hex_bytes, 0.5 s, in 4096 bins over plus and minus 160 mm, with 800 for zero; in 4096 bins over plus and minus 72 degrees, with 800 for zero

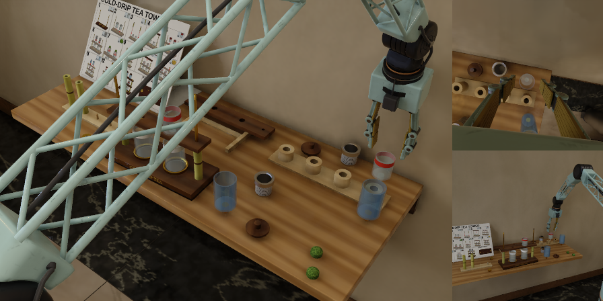R 422 824 1048, 10 98 14, 82 0 -57, 73. Base. Camera 957, 0 63 78, 100 0 0

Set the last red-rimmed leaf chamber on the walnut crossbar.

7AD7FC9F4800800800960800800800
